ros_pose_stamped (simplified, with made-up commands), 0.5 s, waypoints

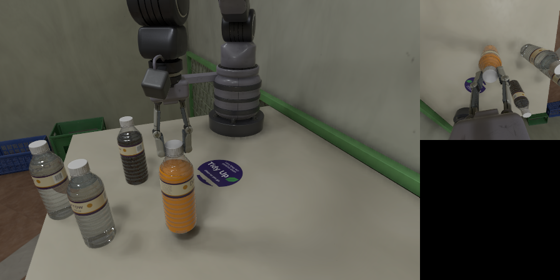R 448 -294 954, 1 0 -100, 0 -100 0, 29. Camera 796 -336 1142, -85 25 -47, 29 96 -2
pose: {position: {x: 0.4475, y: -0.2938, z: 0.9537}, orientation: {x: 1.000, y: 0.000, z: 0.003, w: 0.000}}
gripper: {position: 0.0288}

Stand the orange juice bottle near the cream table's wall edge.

pose: {position: {x: 0.3742, y: -0.1063, z: 0.9627}, orientation: {x: 1.000, y: 0.000, z: 0.003, w: 0.000}}
gripper: {position: 0.0001}
